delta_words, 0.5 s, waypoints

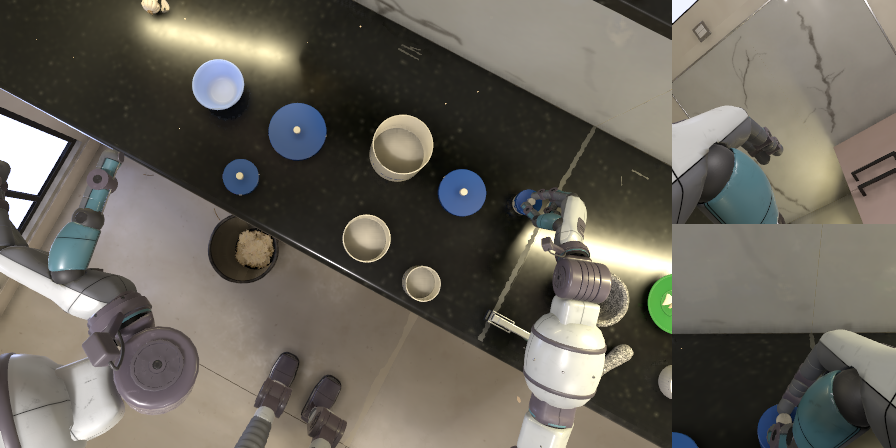R 469 1099 118, -37 86 36, 70 0 72, 3, tips 24 43 153, 24 75 154, 9 56 79. L -316 495 91, -4 6 100, 99 -10 5, 119, tips 21 13 152, 30 -130 154, 6 -130 154. Camera 1158, 0 100 6, 100 0 0

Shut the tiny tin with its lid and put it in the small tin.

R left 41 up 31 near 38 tipnear 4 ccw 3 tipright 4 close 3t499508498i501491497m500500500 L right 1 down 1 away 1 tipaway 0
